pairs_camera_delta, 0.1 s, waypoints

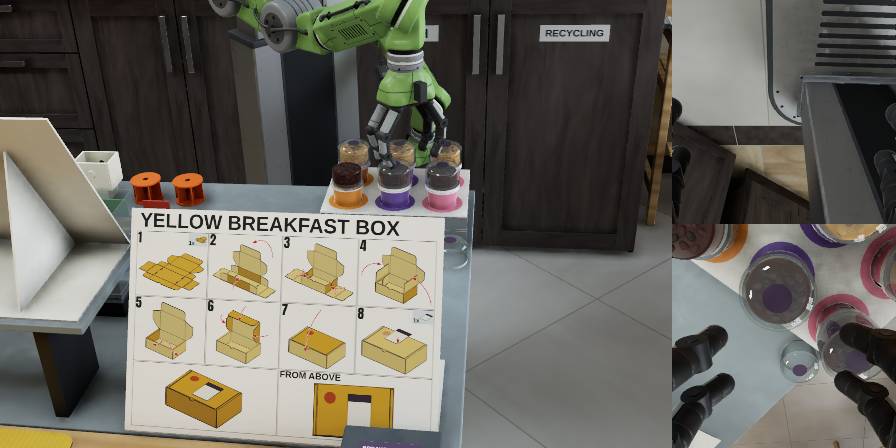R 122 -123 1519, 6 90 44, 87 -26 42, 71, tips 19 -44 146, 18 44 147, -18 43 146, -18 -44 146. L 189 -91 2168, -9 74 66, -82 32 -47, 126, tips 18 74 147, 18 -74 147, -18 -74 147, -18 74 147. Base. Camera 1604, -5 -87 -50

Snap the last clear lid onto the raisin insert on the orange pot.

R: position x=+7 y=+3 z=-8 rotation rx=+0.1 ry=-11.5 rz=-6.5 grip=+1 thumb thumb_x=+0 thumb_y=+0 thumb_z=+0 index index_x=+0 index_y=+0 index_z=+0 middle middle_x=+0 middle_y=+0 middle_z=+0 ring ring_x=+0 ring_y=-1 ring_z=+0 | L: position x=+0 y=+0 z=+0 | base forward=+0 left=+0 turn_left=+0.0
